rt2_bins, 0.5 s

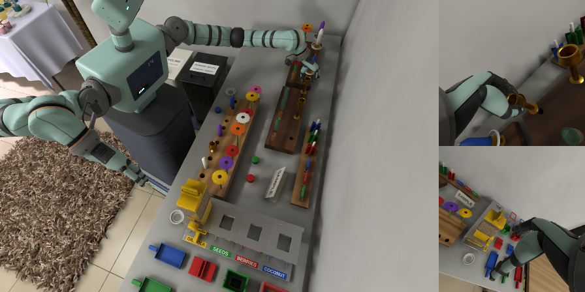R 429 -365 392, -2 5 -100, 100 -2 -2, 81, tips 13 -10 103, 18 89 104, 3 90 105. L 655 434 151, 0 0 -100, -98 -19 0, 22, tips 13 -22 104, 18 -55 105, 4 -57 105. Base. Camera 793 -448 898, -34 43 -84, 85 53 -7

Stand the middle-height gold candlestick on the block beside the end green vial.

0 128 128 128 128 128 128 0 128 128 128 128 128 128 128 128 128 127 127 107 131 126 128 232 128 128 128 128 128 128 128 128 128 128 128 128
